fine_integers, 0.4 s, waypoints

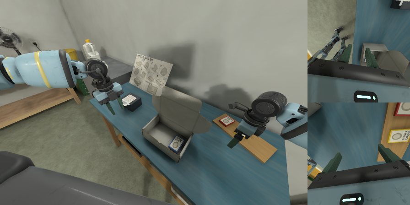R 475 -309 127, 0 -1 -100, 77 -64 1, 110. L 467 265 203, -3 -20 -98, 82 -57 8, 40. Base. Camera 148 17 564, 74 15 -66, 20 -98 0
47453,-30874,12735,28331,13333,-87,10987,46692,26530,20278,26459,13659,-1806,4022,0,0,0

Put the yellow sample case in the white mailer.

58206,-41090,11471,29345,10983,-60,10987,46711,26561,20215,26460,13662,-1816,4022,3,11,-1
